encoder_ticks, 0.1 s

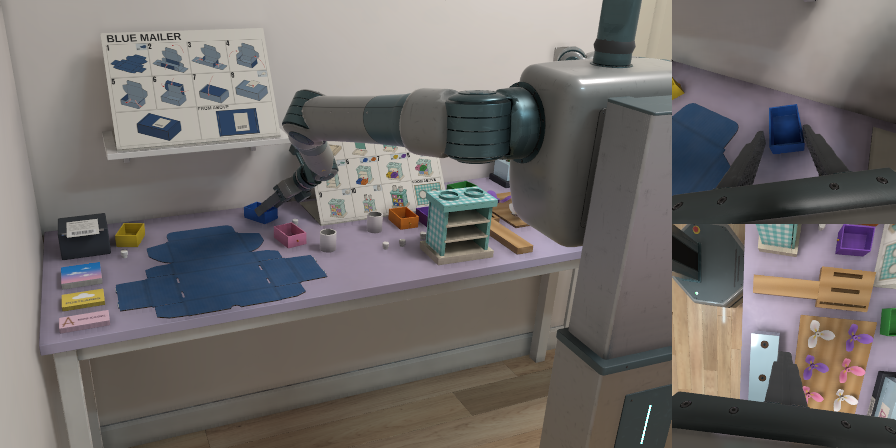R joints 84 56 -81 109 -92 95 -36, 570 -324 218, 0 0 -100, 100 -2 0, 0. L joints 83 27 -126 60 -139 50 -72, 877 414 43, 62 44 -65, 58 -82 0, 63. Torso joints 760. Base. Camera -877 820 762, 87 -30 -39, -33 -95 1
2999,2681,1132,3294,998,3128,1644,0,2994,2356,614,2735,470,2616,1230,63,760,0,0,2048

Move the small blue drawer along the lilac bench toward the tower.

2999,2681,1132,3294,999,3128,1644,0,2976,2345,615,2686,465,2578,1216,63,760,0,0,2048
